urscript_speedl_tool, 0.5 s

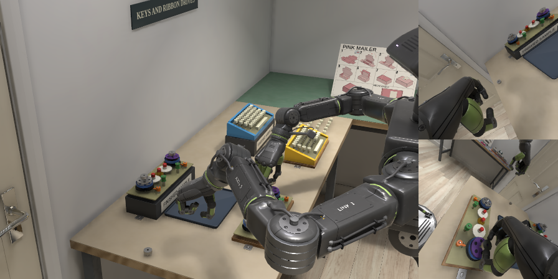R 207 776 1374, 0 100 0, -63 0 -78, 12, tips 17 25 107, 18 60 108, 6 45 63, -10 42 56, -22 41 51. L -32 687 1032, 1 100 0, 92 0 -39, 11, tips 17 -28 106, 18 -66 108, 6 -43 74, -10 -40 66, -21 -39 59. Base. Camera 1687, 0 41 91, 100 0 0

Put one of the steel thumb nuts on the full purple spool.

speedl(in_tool([0.001, 0.004, 0.015, -0.04, 0.07, 0.00]), a=5) # right
rq_move(255) # right
set_thumb([0.000, 0.000, 0.000]) # right
set_index([0.000, 0.000, 0.000]) # right
set_middle([0.000, 0.000, 0.000]) # right
set_ring([0.000, 0.000, 0.000]) # right
set_little([0.000, 0.000, 0.000]) # right
speedl(in_tool([0.000, 0.000, 0.000, 0.00, 0.00, 0.00]), a=5) # left
rq_move(224) # left
set_thumb([0.000, 0.000, 0.000]) # left
set_index([0.000, 0.000, 0.000]) # left
set_middle([0.000, 0.000, 0.000]) # left
set_ring([0.000, 0.000, 0.000]) # left
set_little([0.000, 0.000, 0.000]) # left
set_base([0.000, 0.000, 0.000])
